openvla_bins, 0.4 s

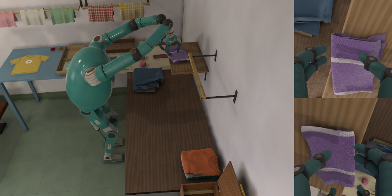R 201 -338 1810, 26 68 69, -91 41 -6, 42, tips 0 -30 145, 12 29 146, -12 29 147. L 160 -408 1919, 25 68 69, 92 -39 5, 60, tips 0 39 145, 12 -38 146, -12 -38 146. Base. Camera 2170, -5 -74 -67

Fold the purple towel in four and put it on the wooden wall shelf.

129 144 142 127 127 128 85 128 128 128 128 128 128 128 128 128 128 136 135 127 127 128 121 128 128 128 128 128 128 128 128 128 128 128 128
